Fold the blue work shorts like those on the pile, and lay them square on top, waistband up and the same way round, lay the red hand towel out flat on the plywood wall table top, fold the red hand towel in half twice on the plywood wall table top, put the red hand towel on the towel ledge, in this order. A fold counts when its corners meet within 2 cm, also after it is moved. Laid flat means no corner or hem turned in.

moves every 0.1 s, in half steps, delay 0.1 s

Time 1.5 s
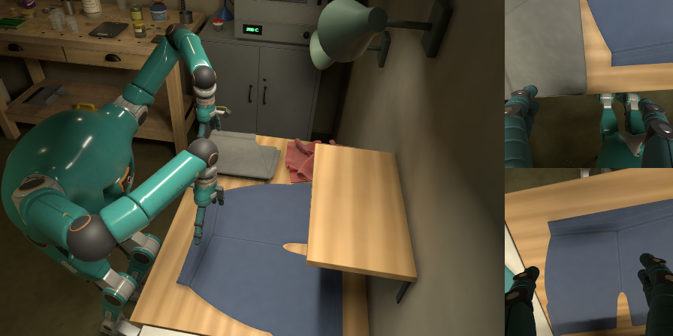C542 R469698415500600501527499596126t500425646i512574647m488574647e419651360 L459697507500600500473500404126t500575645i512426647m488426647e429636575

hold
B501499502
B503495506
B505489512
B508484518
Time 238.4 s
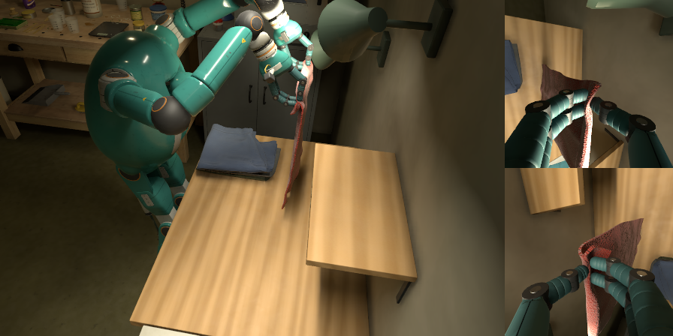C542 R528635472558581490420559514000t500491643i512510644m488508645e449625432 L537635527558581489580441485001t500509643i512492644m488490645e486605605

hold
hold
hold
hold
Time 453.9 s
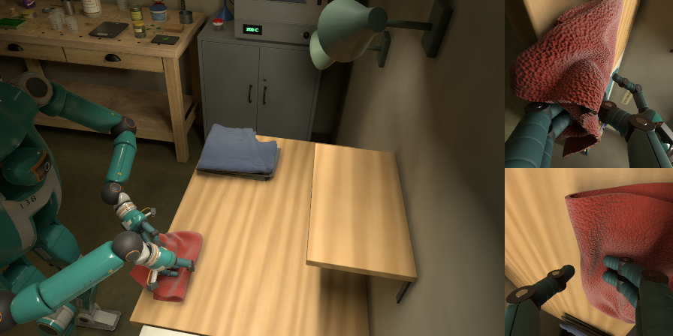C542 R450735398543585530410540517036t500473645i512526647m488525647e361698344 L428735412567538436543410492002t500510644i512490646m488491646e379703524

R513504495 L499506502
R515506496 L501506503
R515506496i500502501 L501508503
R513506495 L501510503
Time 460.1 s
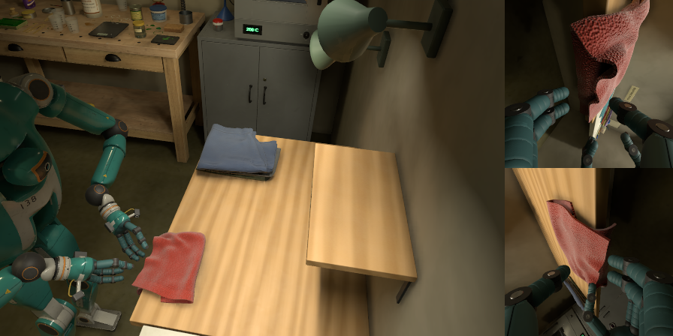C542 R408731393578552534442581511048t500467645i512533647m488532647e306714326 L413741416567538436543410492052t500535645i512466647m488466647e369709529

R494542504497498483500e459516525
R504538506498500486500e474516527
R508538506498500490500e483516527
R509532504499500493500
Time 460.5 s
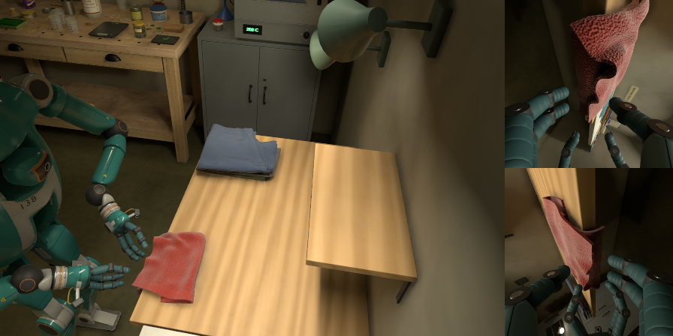C542 R406739394584542535453588509048t500467645i512533647m488532647e296717331 L413741416567538436543410492052t500535645i512466647m488466647e369709529

R509526504499500493500
R505514503
hold
hold
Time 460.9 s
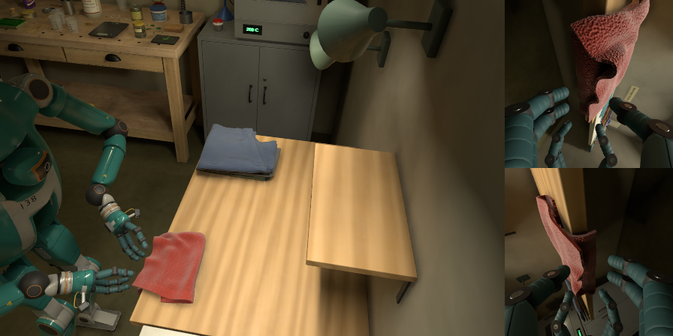C542 R408744395586538534457590508048t500467645i512533647m488532647e294720335 L413741416567538436543410492052t500535645i512466647m488466647e369709529

R506504496t500497500i500502500m500503500
R514508493501500503500t500496500i500503500m500504500
R519508493t500495500i500505500m500505500
R520508496
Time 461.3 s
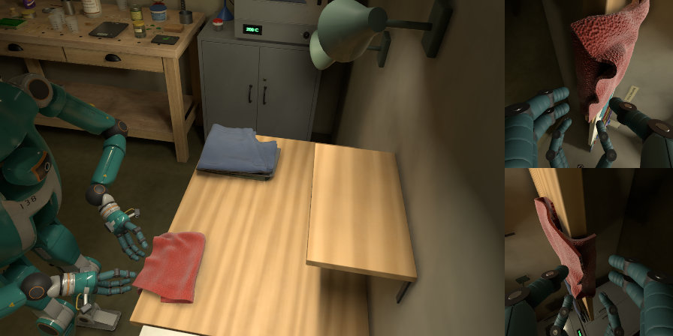C542 R410745394586538534457590509053t500464645i512535647m488535647e296719335 L413741416567538436543410492052t500535645i512466647m488466647e369709529

R521508497t500495500i500505500m500505500
R524504496
R524502496t500495500i500505500m500505500
R525502494
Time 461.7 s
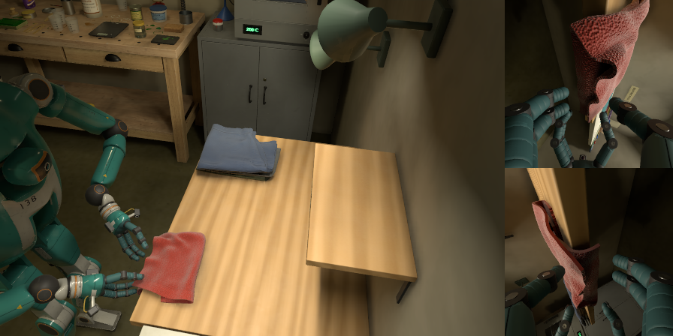C542 R415747393586538534456590509063t500459645i512539647m488539647e301719334 L413741416567538436543410492052t500535645i512466647m488466647e369709529

R522500495t500496500i500504500m500504500
R522498495t500496500i500504500m500504500
R522498495
R520498494m500503500
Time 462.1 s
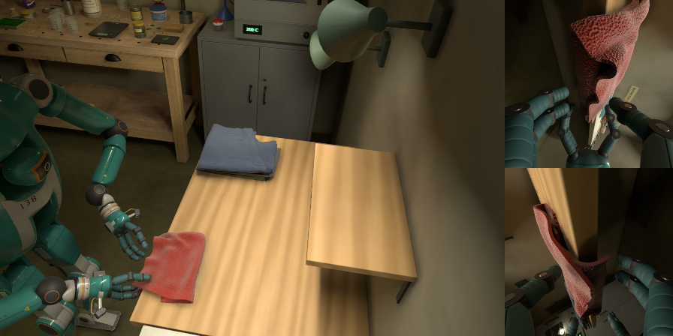C542 R420746392586538535456590509072t500455645i512544647m488544647e306719333 L413741416567538436543410492052t500535645i512466647m488466647e369709529

R518498495
R517496497t500499500
R510498498
R504500500
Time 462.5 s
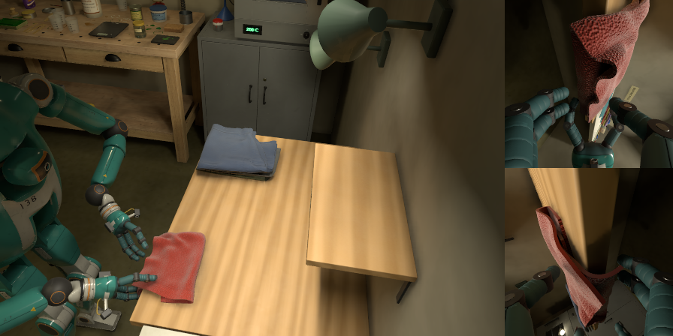C542 R424746392586538535456590509075t500453645i512545647m488546647e310718332 L413741416567538436543410492052t500535645i512466647m488466647e369709529

hold
R500498500
hold
hold
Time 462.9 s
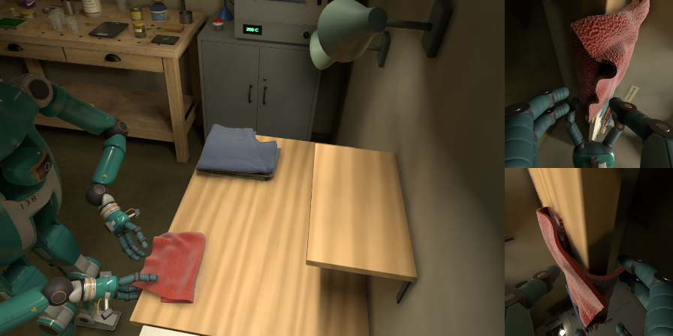C542 R424746392586538535456590509075t500453645i512545647m488546647e311718332 L413741416567538436543410492052t500535645i512466647m488466647e369709529

hold
R500498500t500502500i500499500m500499500
R500496500t500507500i500495500m500495500
R498494499t500502500i500499500m500499500
R497494501t500510499i500492499m500492499e495502502
R495496502t500501500i500498500m500497500e494504504
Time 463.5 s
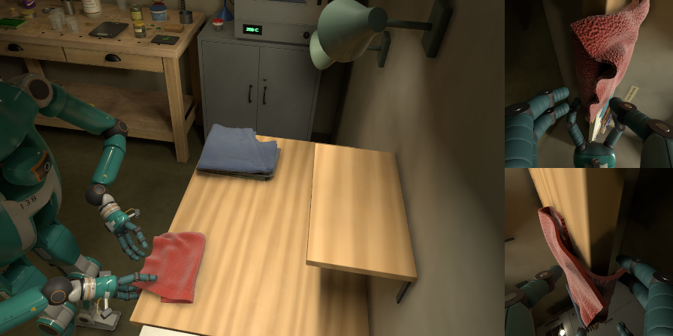C542 R424745391586538535456590509068t500457645i512542647m488543647e311717332 L413741416567538436543410492052t500535645i512466647m488466647e369709529

R493498501t500506500i500496500m500495500e493502501
R491500500t500512498i500490499m500490499e491500500
R492498503t500502500i500497500m500496500e491500500
R492498503t500503500i500497500m500497500e493500501
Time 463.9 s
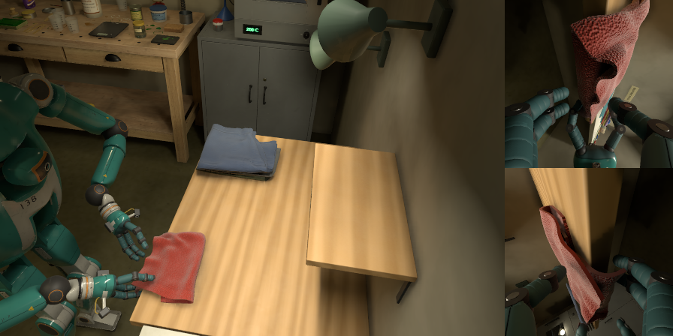C542 R422744392586538534456590508051t500467644i512535646m488535646e309718332 L413741416567538436543410492052t500535645i512466647m488466647e369709529

R492498503t500497501e494502499
R493498501e494500499
R491498500t500501500i500497500m500497500e492500498
R493494501t500504500e494500499
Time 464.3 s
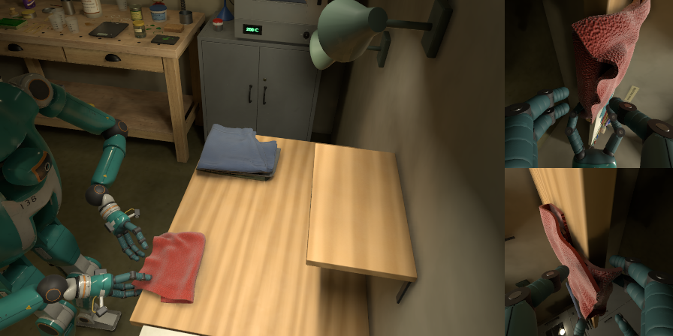C542 R421744392586539534456589508052t500466645i512534647m488535646e307718332 L413741416567538436543410492052t500535645i512466647m488466647e369710529

R493500501t500503500i500497500m500497500e494500499
R493496501t500504499i500496499m500496499e494500499
R493494501t500512497i500489498m500490498e494500499
R493498501t500504500i500495500m500496500e494500499
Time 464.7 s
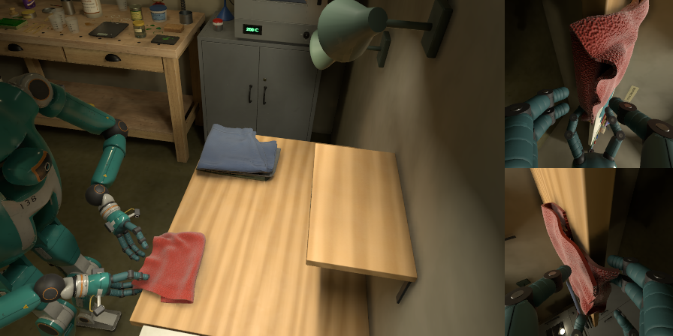C542 R419743392586539534456590508044t500470645i512530646m488530646e306718332 L413741416567538436543410492052t500535645i512466647m488466647e369710529

R495496502t500502501i500496501m500497501e496500500
R495496502t500500502i500498501m500497501e496500500
R495498502t500505499i500496499m500496499e496500500
R497498501t500501500i500499500m500498500e497500501
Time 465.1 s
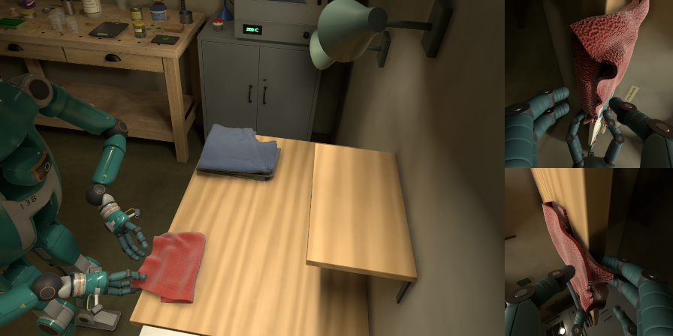C542 R417742393586538534456590509033t500474645i512524647m488525646e305718332 L413741416567538436543410492052t500535645i512466647m488466647e369709529

Rt500505499i500495499m500496499e498500499
Rt500499501i500501501m500500501
Rt500503500i500498500m500498500
R500498500t500499501i500500501m500499501
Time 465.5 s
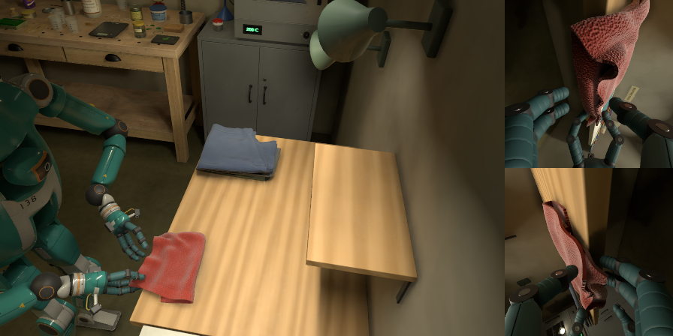C542 R417742393586539534456590509027t500478645i512521646m488522646e305718332 L413741416567538436543410492052t500535645i512466647m488466647e369709529

Rt500503499i500497499m500498499
R497500501t500501500i500498500m500498500
R497500501t500504499i500496499m500497499
Rt500509497i500493498m500494498
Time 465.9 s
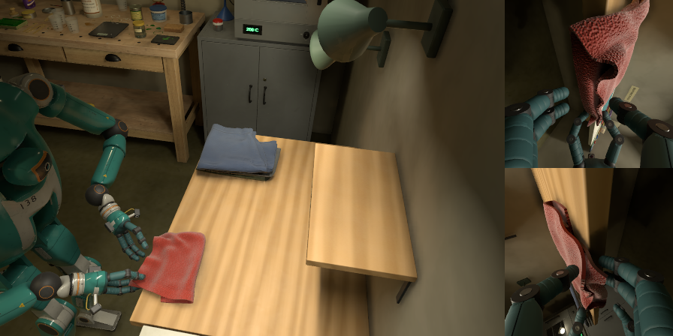C542 R417742393586538534456590508024t500479645i512520646m488521646e304718332 L413741416567538436543410492052t500535645i512466647m488466647e369709529

Rt500500501i500499500m500500501
Rt500502500i500498500m500498500
Rt500501500i500499500m500498500
Rt500502500m500498500
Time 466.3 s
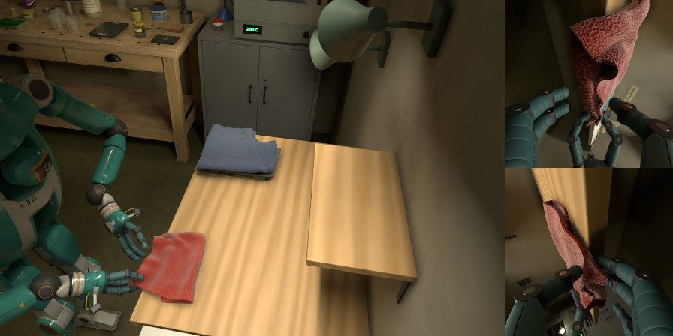C542 R417742393586538534456590508018t500483644i512517646m488519646e304718332 L413741416567538436543410492052t500535645i512466647m488466647e369709529

Rt500500501i500499500
Rt500499501i500500501
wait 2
R497502501t500503499i500497499m500497499
R496504500t500508497i500493498m500493498
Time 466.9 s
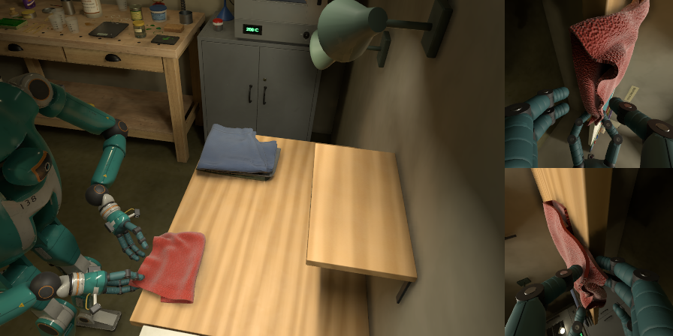C542 R417742393586538534456590509016t500483645i512516646m488518646e304718332 L413741416567538436543410492052t500535645i512466647m488466647e369709529

R496506500t500517493i500487495m500486496
Rt500522489i500483493m500482493
R499502502t500518491
Rt500516492i500487495m500487495
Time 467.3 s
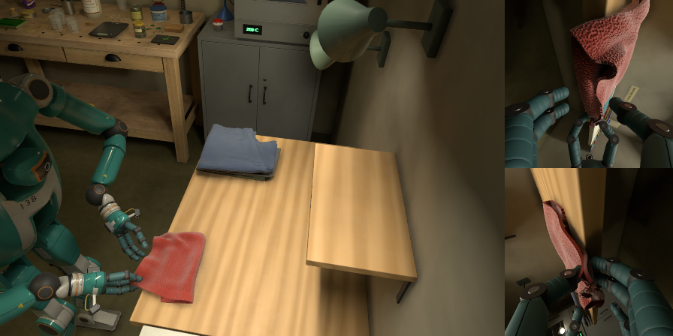C542 R416743393586538534456590508004t500490643i512510644m488512645e303718332 L413741416567538436543410492052t500535645i512466647m488466647e369709529

Rt500515493i500488496
R498502499t500514494i500489496m500488496
Rt500513494i500490496m500489496
Rt500513494
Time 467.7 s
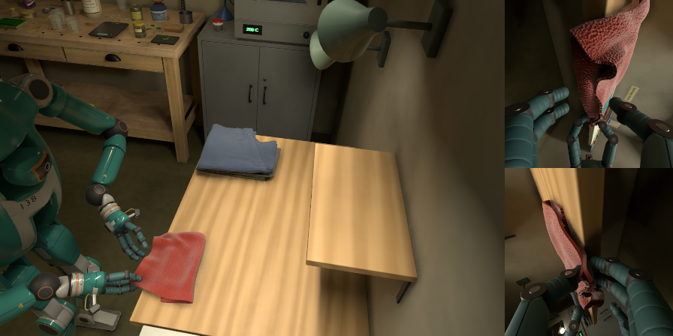C542 R416743393586538534456590508003t500490643i512509645m488512645e303718333 L413741416567538436543410492052t500535645i512466647m488466647e369709529

Rt500511495i500492497m500491497
Rt500510496i500493497m500492497
Rt500512495i500491497m500490497
Rt500520489i500484493m500483492
Rt500525485i500480490m500479490
Rm500479490
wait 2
L500504491t500503500i500497500m500497500
L502508481t500504500i500496500m500496500
L503510479t500505500i500495500m500495500
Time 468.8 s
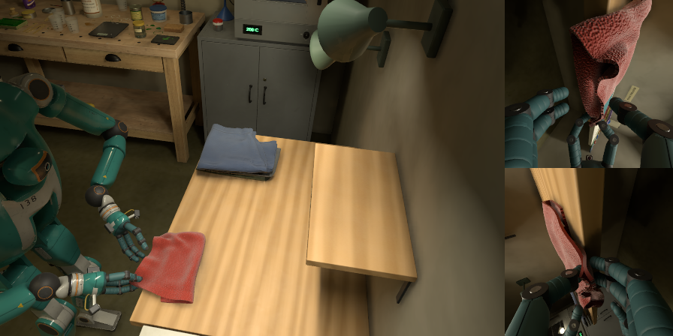C542 R416743393586538534456590508002t500490644i512509645m488511645e303718333 L413742414567538436543410492056t500537645i512464647m488464647e369710527

L503510479
L512508479t500504500i500496500m500496500
L520504481t500504500i500496500m500496500
L524502482t500504500i500496500m500496500
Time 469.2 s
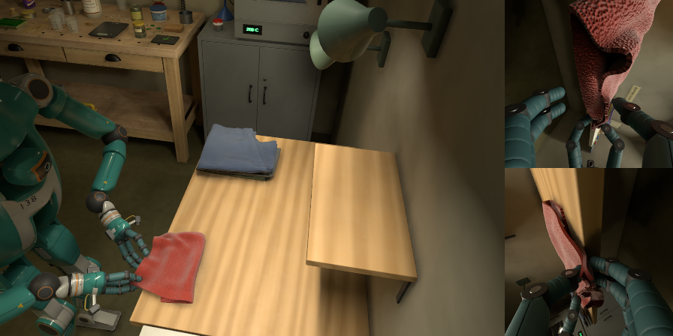C542 R416743393586538534456590508002t500490644i512509645m488511645e303718333 L416743410567538436543410492065t500542645i512460647m488460647e371711522

L522502482i500497500m500497500
L522502486
L524500491t500502500i500498500m500498500
L523498493t500501500
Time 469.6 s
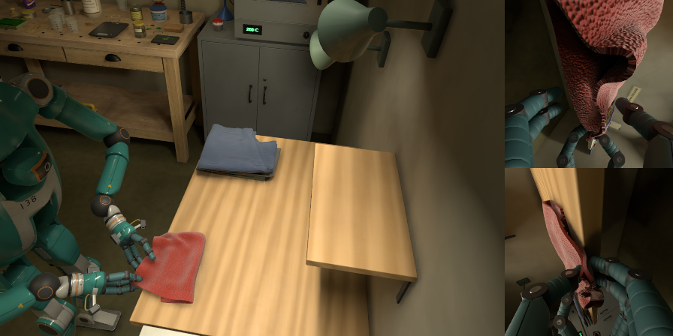C542 R416743393586538534456590508002t500490644i512509645m488511645e303718333 L420744407567538436543410492070t500544645i512457647m488457647e373711519

L520498494
L512498497
hold
hold
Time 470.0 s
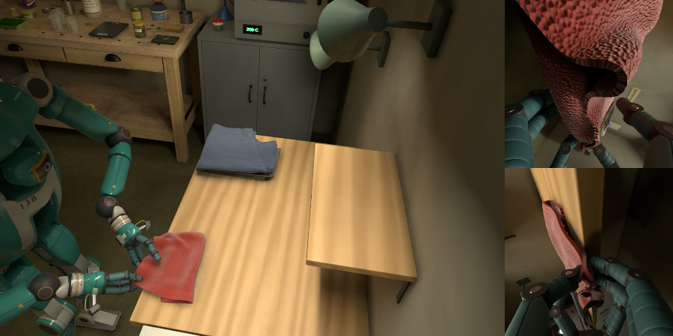C542 R416743393586538534456590508002t500490644i512509645m488511645e303718333 L424743406567538436543410492072t500545645i512456647m488456647e375710518

L500498500
hold
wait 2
L498498499t500498500i500502500m500502500
L496498500t500492500i500506500m500505500
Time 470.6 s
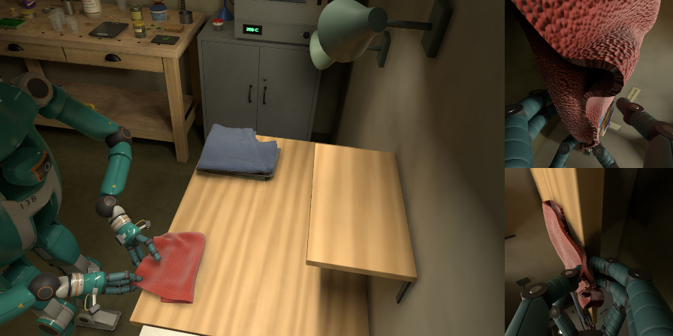C542 R416743393586538534456590508002t500490644i512509645m488511645e303718333 L424743406567538436543410492071t500545645i512456647m488456647e375710518

L495498502t500498500i500501500m500501500
L495498502t500489499i500508499m500508499
L496496500t500498500i500503500m500503500
L496496500t500494500i500505500m500505500
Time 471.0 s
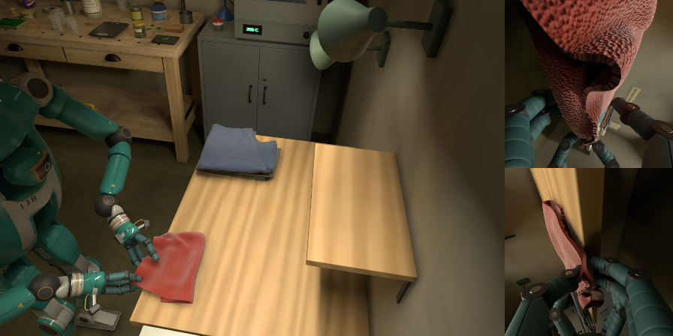C542 R416743393586538534456590508002t500490644i512509645m488511645e303718333 L422742406567538436543410492057t500536645i512463646m488462646e375710518

L495496502t500486498i500512499m500512499
L493496501t500496500i500505500m500505500
L493496501t500499500i500501500m500501500
L493496501t500496500i500504500m500504500
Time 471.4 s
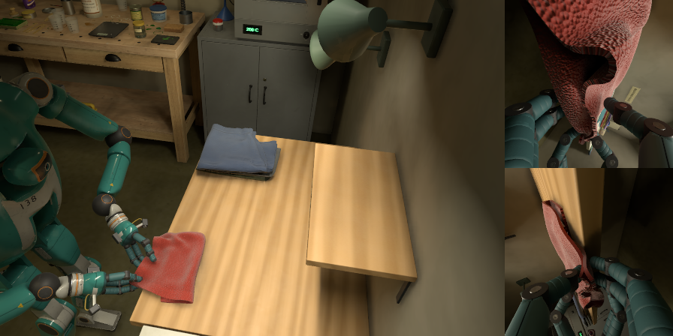C542 R416743393586538534456590508002t500490644i512509645m488511645e303718333 L421741407567538436543410492044t500530645i512469646m488469646e375710519

Lt500499500i500501500m500501500
L497498501t500494499i500505499m500506499
L497500501t500501500i500500501m500500501
L497500501t500493499i500506499m500506499
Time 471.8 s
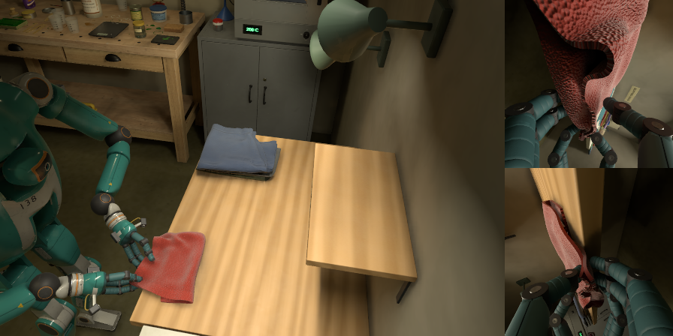C542 R416743393586538534456590508002t500490644i512509645m488511645e303718333 L420741407567538436543410492038t500526644i512472646m488472646e375710519

Lt500501502i500502501m500502501
Lt500496499i500504499m500504499
Lt500501501i500502501m500502501
L498500499t500497500i500502500m500502500
Lt500492498i500506499m500506499
Lt500481494i500514496m500514496
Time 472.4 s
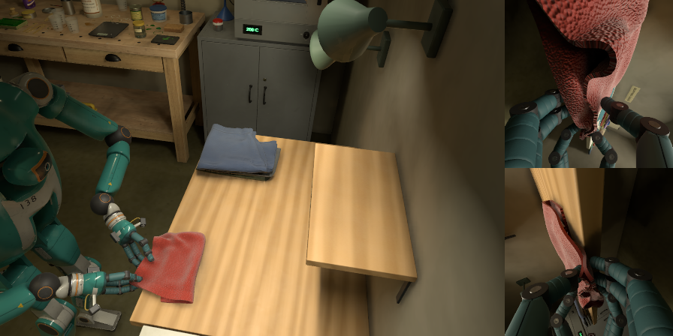C542 R416743393586538534456590508002t500490644i512509645m488511645e303718333 L420741407567538436543410492031t500524645i512476646m488476647e374710519

Lt500475489i500520493m500520493
L497502501i500517494m500517494
Lt500490496i500510497m500510497
Lt500494498i500507499m500505499
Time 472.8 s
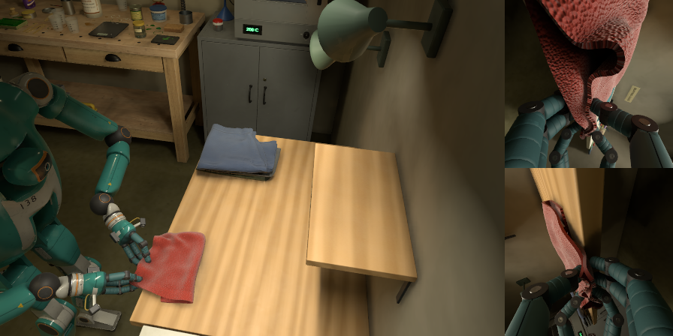C542 R416743393586538534456590508002t500490644i512509645m488511645e303718333 L420741407567538436543410492002t500507640i512488643m488489643e374710519

L500502500t500494499
L500504500m500505499
Li500506498m500505499
L499502502t500496499i500505499m500504500
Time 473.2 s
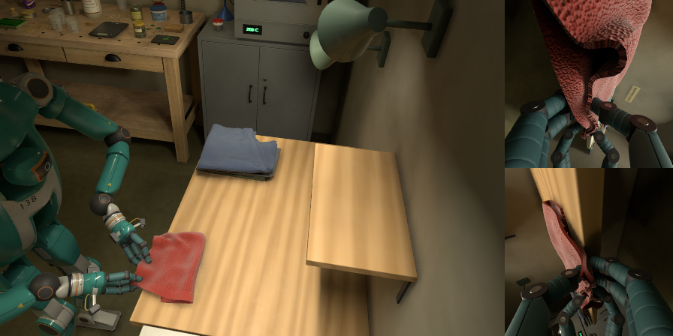C542 R416743393586538534456590508002t500490644i512509645m488511645e303718333 L419741407567538436543410492002t500508641i512488645m488489644e374710519

Lt500497500i500504499m500503500
Lt500498500
L500502500t500499501i500502500m500502500
Lt500500501i500501500m500501500
Lt500501501m500500501
Lt500501501
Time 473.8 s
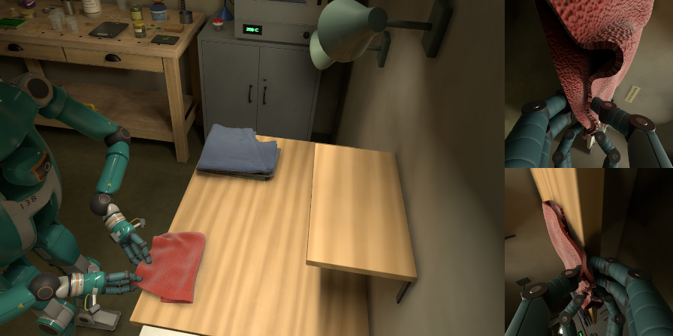C542 R416743393586538534456590508002t500490644i512509645m488511645e303718333 L419742407567538436543410492006t500510644i512488646m488488647e374711519

Lt500502501i500500501
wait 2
L500500504
L502500510
L504500515m500500499
L504500520
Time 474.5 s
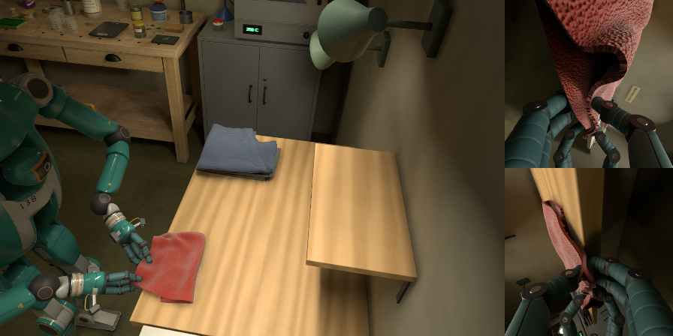C542 R416743393586538534456590508002t500490644i512509645m488511645e303718333 L419742408567538436543410492006t500511645i512488646m488488647e374710520

L504500520
L504498520
L505500522m500500501
L503500521
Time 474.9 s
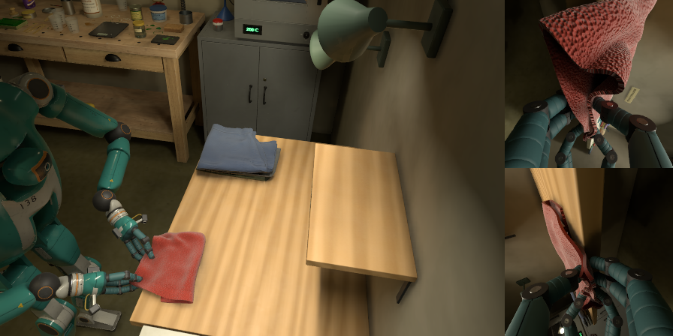C542 R416743393586538534456590508002t500490644i512509645m488511645e303718333 L420742412567538436543410492007t500512645i512487646m488488646e373709524

L504500520
L504500520
L503500521
L504500520
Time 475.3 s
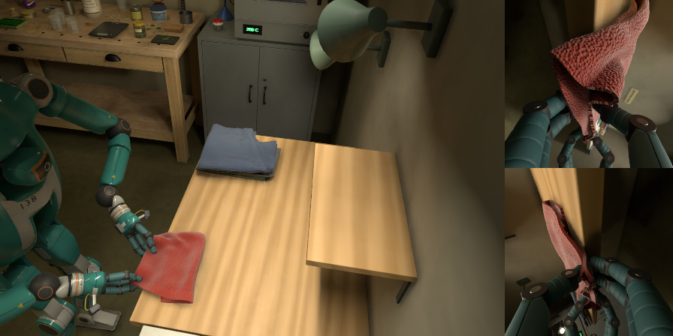C542 R416743393586538534456590508002t500490644i512509645m488511645e303718333 L421742417567538436543410492008t500512645i512487646m488487647e372707529

L504500515
L503500512
L501500507
hold
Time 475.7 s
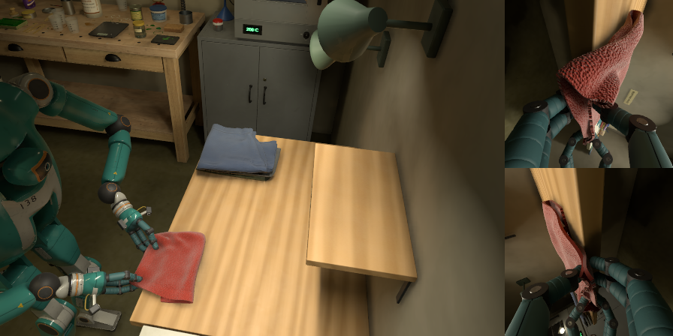C542 R416743393586538534456590508002t500490644i512509645m488511645e303718333 L422742420567538436543410492008t500512645i512487646m488487647e372706531

hold
L500500504
L501500507
L502500510
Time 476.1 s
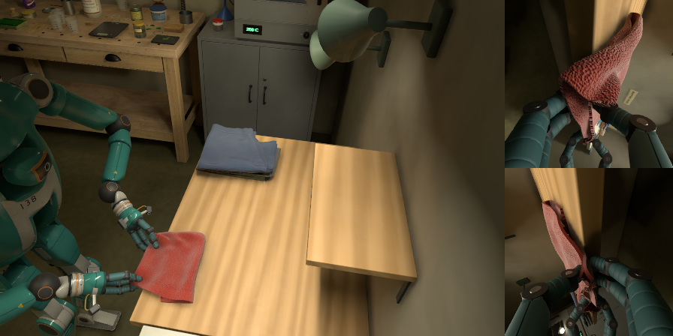C542 R416743393586538534456590508002t500490644i512509645m488511645e303718333 L422742421567538436543410492008t500512645i512487646m488487647e372705532

L504500511
L504500511
L503500508
L503500508
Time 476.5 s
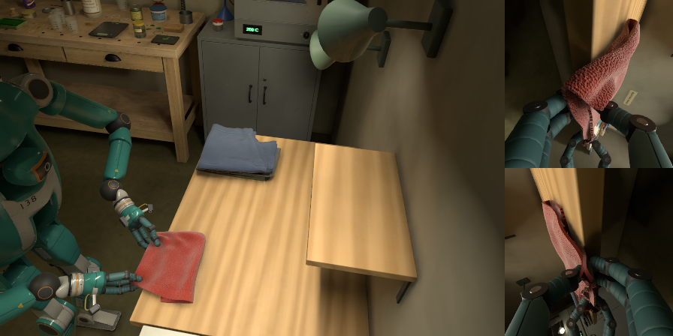C542 R416743393586538534456590508002t500490644i512509645m488511645e303718333 L423741423567538436543410492008t500512645i512487646m488487647e371705534

L503500508
hold
L499500502
L499500502
hold
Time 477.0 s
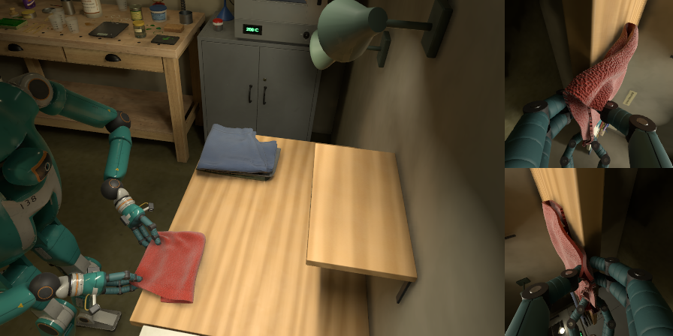C542 R416743393586538534456590508002t500490644i512509645m488511645e303718333 L423741424567538436543410492008t500512645i512487646m488487647e371704535

hold
L501500503
L502500505
L503500508
L503500508
L503500508
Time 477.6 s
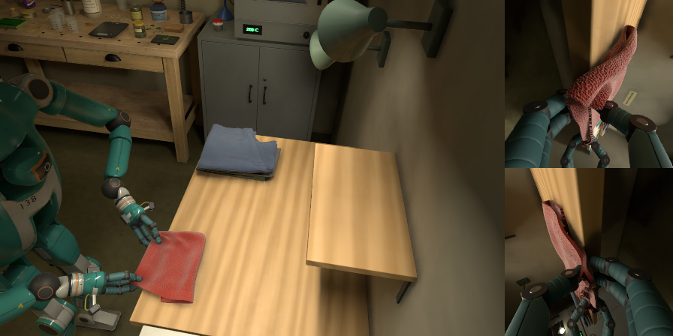C542 R416743393586538534456590508002t500490644i512509645m488511645e303718333 L423741425567538436543410492008t500512645i512487646m488487647e371703536

L503500508
L503500508
L503500508
L502500505
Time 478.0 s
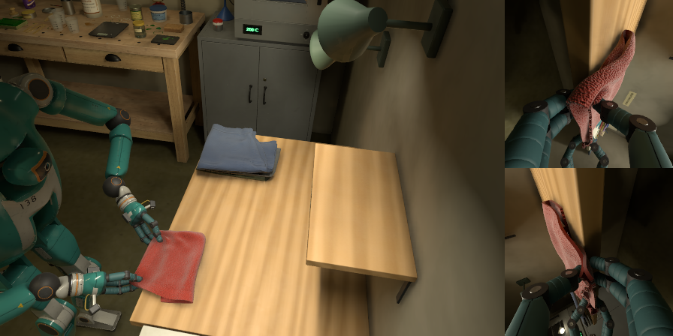C542 R416743393586538534456590508002t500490644i512509645m488511645e303718333 L424741427567538436543410492008t500512645i512487646m488487647e371703537

hold
hold
L502500505
L502500510
L502500510
